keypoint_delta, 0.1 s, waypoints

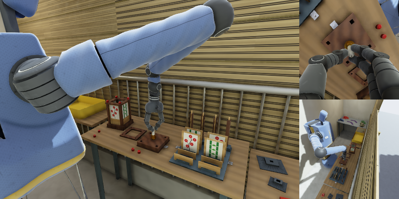R 7 491 938, -5 100 -2, -96 -5 -26, 1, tips 0 -13 176, 15 13 178, -15 10 178. Base. Camera 595, -1 31 95, 100 4 0

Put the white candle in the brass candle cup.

R499502499496500501504501504t500505498i500495498m500497499 B500501500
